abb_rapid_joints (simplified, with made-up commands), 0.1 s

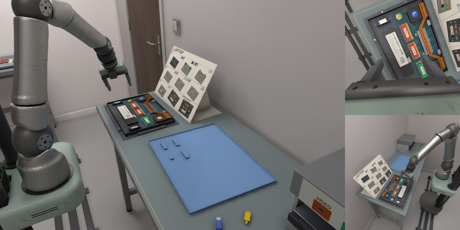R joints -36 14 10 113 -6 33 -22, 404 361 180, 25 23 -94, 93 -32 17, 90. Torso joints 516. Base. Camera 166 -793 648, 35 80 -49, 90 -42 -5
MoveAbsJ [-36.4,14.0,9.9,113.2,-6.0,33.5,-22.2], v10, fine, tool0;
g_MoveTo 90.1;
Set_torso [516.3];
Set_base [0.0,0.0,0.0];

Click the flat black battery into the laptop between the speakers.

MoveAbsJ [-36.9,14.2,9.6,114.1,-6.8,32.2,-21.3], v80, fine, tool0;
Set_base [0.0,-0.1,0.0];
